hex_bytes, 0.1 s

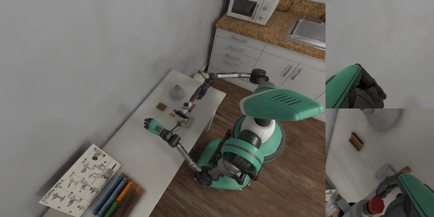R 141 1057 706, -60 0 -80, -26 95 20, 46, tips 15 16 124, 23 77 125, 6 77 125, -10 41 64, -22 40 58. L -182 922 466, -61 52 60, 52 83 -20, 0, tips 21 -44 80, 17 -48 124, 6 -44 75, -10 -40 66, -22 -39 59. Base. Camera 1257, -8 86 51, 100 9 0

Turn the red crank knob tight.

80580880081380672D856800800800800800800800800800800800800800800800800800800800800800FFF800800800800800800800800800800800800800800800800800800
